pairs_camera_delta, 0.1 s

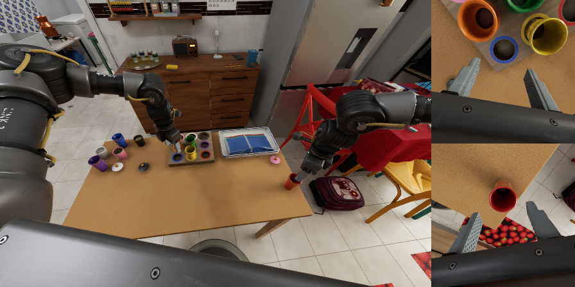R 336 109 559, 0 65 76, 62 -59 52, 66. L -199 14 669, 1 65 76, 78 47 -41, 66. Base. Camera 633, 0 -65 -76

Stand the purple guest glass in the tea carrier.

R: position x=+0 y=+0 z=+0 | L: position x=-46 y=+5 z=-4 rotation rx=+0.0 ry=-0.1 rz=+0.0
